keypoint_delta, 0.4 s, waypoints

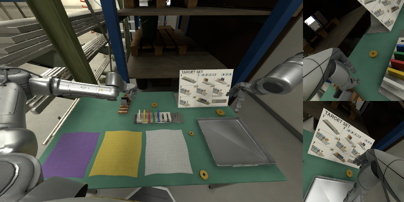R 433 382 387, 0 100 0, 31 0 95, 104, tips 9 -10 133, 25 112 135, 7 113 135, -11 113 131. L -130 499 539, 1 100 0, -50 0 -86, 8, tips 16 -33 134, 16 -68 136, 6 -47 80, -11 -44 71. Base. Head 10 44. Camera 635, 0 70 72, 100 0 0

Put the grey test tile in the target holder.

R500500500 L410510540512500496485500504t500500499i500500500m500500500r500500500 B500500500 E500501
